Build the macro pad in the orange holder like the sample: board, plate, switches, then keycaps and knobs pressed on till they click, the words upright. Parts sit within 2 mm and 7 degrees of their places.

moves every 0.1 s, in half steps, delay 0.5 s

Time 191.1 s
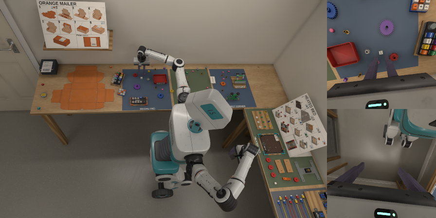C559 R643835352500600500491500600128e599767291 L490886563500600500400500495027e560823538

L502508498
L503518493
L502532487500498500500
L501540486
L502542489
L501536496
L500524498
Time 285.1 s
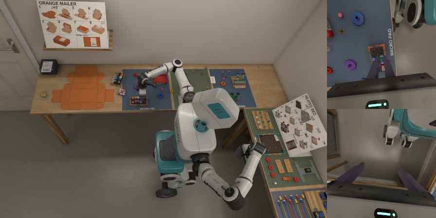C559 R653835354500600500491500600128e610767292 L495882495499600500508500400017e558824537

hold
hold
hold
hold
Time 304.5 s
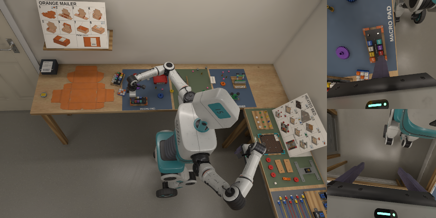C559 R653835354500600500491500600128e610767292 L477886493500600500509500400015e542826530

L594500568500530500500
L598500569500530498500
L599500571500530498500
L597500571500532498500
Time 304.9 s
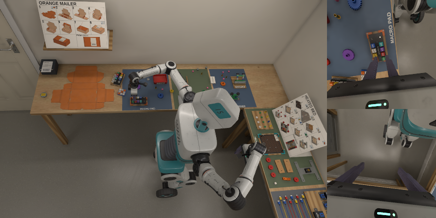C559 R653835354500600500491500600128e610767292 L483882498500600500502500400029e551824534

L599500573500532498500e621492492
L599502573500530498500
L597502571500530500500
L597500571500530500500
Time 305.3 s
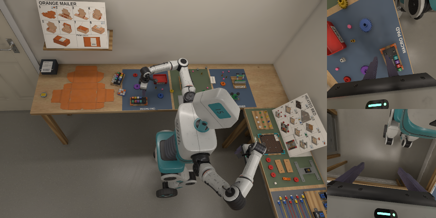C559 R653835354500600500491500600128e610767292 L504882513500600500480500402029e578821540

L599500571500530498500
L599500573502532498500
L599500573502532498500
L599500571500530498500
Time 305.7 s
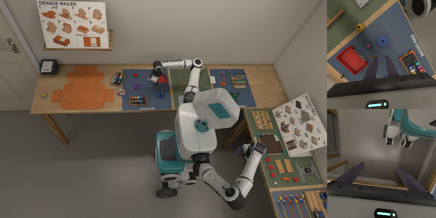C559 R653835354500600500491500600128e610767292 L526882529500600500457500410029e604819535

L597500571500530500500
L597500573502532500500
L599500573502532498500
L599500573502530498500
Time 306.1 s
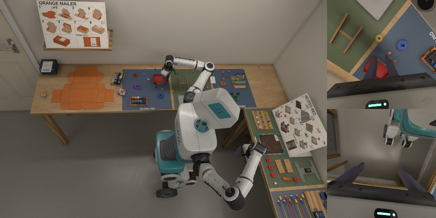C559 R653835354500600500491500600128e610767292 L548882545500600500437500423029e623818526

L599500571502530498500
L597500571502530500500
L597500571500530500500
L599500573500532498500
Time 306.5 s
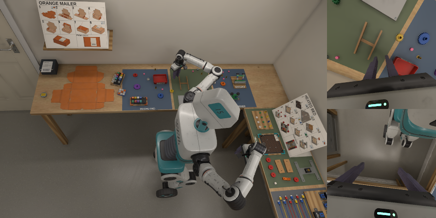C559 R653835354500600500491500600128e610767292 L570882561499600499420499440029e633818518

L597500571502532498500
L590502568502528498500
L581506562502524498500
L558524548502520500500
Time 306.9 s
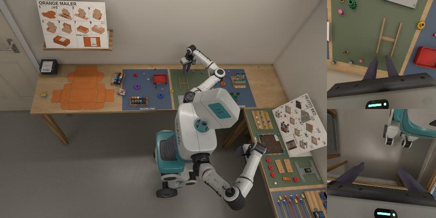C559 R653835354500600500491500600128e610767292 L592882577499600499408499460029e635818516

L537542532504512499500
L517542517504506497500
L505530507
L498516502
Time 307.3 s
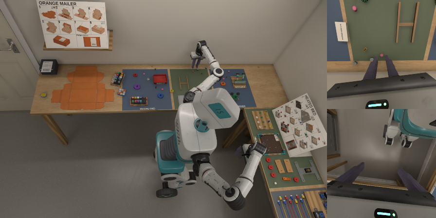C559 R653835354500600500491500600128e610767292 L613882592500600498402499482029e630819521

hold
hold
hold
hold
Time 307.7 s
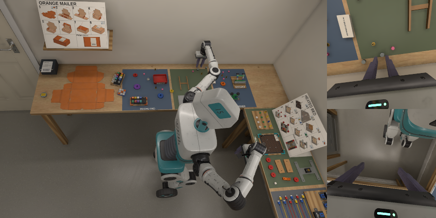C559 R653835354500600500491500600128e610767292 L620890597500600500400500490029e627823523

hold
hold
L499508492
L495516487
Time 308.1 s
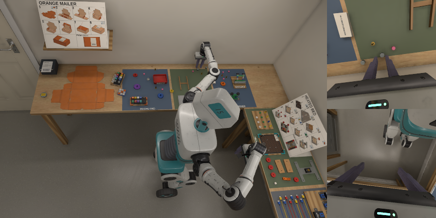C559 R653835354500600500491500600128e610767292 L620891598500600500400500490029e627824523

L496526489
L497532493
L497526496
L500516500
L500508500
hold
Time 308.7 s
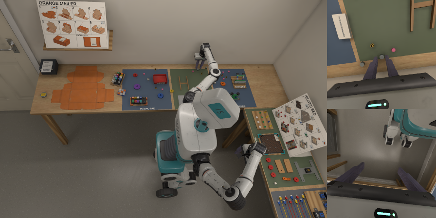C559 R653835354500600500491500600128e610767292 L619895596500600500400500490029e629825521

hold
L500500500
L500496500
hold
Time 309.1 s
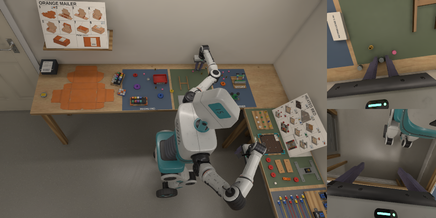C559 R653835354500600500491500600128e610767292 L619898595500600500400500490029e629827521

L500498500500500500471
hold
hold
hold
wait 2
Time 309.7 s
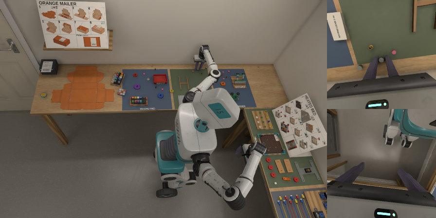C559 R653835354500600500491500600128e610767292 L619898595500600500400500490029e629827521

L500498500
L500488500
L500474500
Re500500502 L500452498e502468500
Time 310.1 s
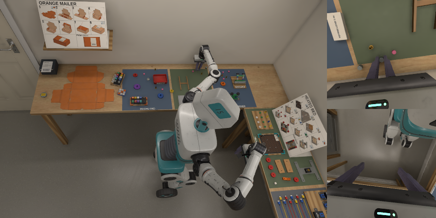C559 R653835354500600500491500600128e610767292 L619898595500600500400500490018e629827521

L497434496500498500500
L485438485500494500500
L468458471500488500500
L445480455498480500500
L425494439498472500500
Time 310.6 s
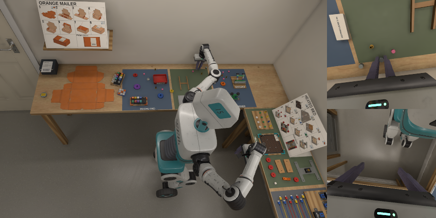C559 R653835354500600500491500600128e610767292 L619892595500600500400500490018e630824521

L413500427498466500500
L406500422498466502500e517496481
L404502420498466502500
L406500420498464500500
